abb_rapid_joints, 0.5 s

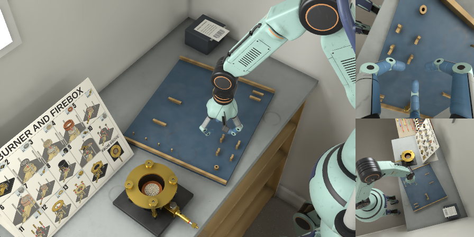R joints -16 25 120 -3 29 8, 395 121 66, 1 0 -100, 98 18 1, 43, tips 0 -30 133, 25 15 133, -26 15 133. Torso joints 308. Base. Camera -48 901 1229, 39 -49 -78, -79 -61 0
MoveAbsJ [-16.5,25.1,120.4,-2.8,28.8,8.5], vmax, fine, tool0;
g_MoveTo 43.4;
Set_thumb [0.0,-29.6,133.1];
Set_index [25.4,15.0,132.5];
Set_middle [-25.9,15.1,132.8];
Set_torso [307.6];
Set_base [0.0,0.0,0.0];

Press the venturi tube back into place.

MoveAbsJ [-16.4,27.1,120.6,-3.6,26.5,9.0], vmax, fine, tool0;
g_MoveTo 43.9;
Set_thumb [0.0,-29.5,133.0];
Set_index [25.6,15.0,132.4];
Set_middle [-26.0,15.1,132.7];
